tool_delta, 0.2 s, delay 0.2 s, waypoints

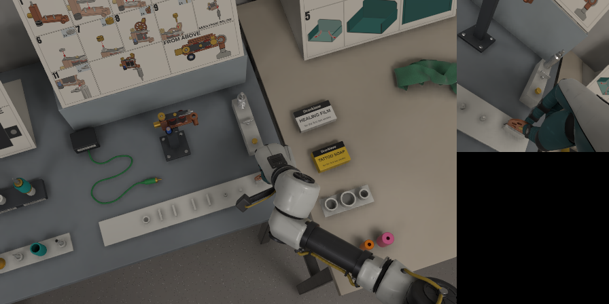R 85 1256 337, 0 100 0, -31 0 95, 0, tips 15 39 124, 16 52 126, 6 44 65, -10 41 58, -21 40 53. Base. Camera 1327, 0 96 29, 100 0 0

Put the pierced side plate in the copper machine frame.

R513525450500500501500t502515494i503485494m500500498r500500499l500501499 B500500500
